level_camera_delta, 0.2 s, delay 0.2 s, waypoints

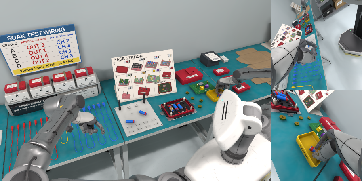R 566 976 1114, 0 100 0, -77 0 63, 6, tips 16 36 134, 17 68 135, 7 49 67, -11 46 60. L -224 767 599, -12 99 -8, -80 -14 -59, 0, tips 27 -85 102, 31 -119 131, 6 -44 70, -11 -41 63. Base. Camera 998, -1 65 76, 100 1 0

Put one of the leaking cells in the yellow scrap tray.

R499446500500500500505t499495500i500502500m500500502r500498505 L500500500500500499500t500500500i500500500m501500499r500501501 B500500500
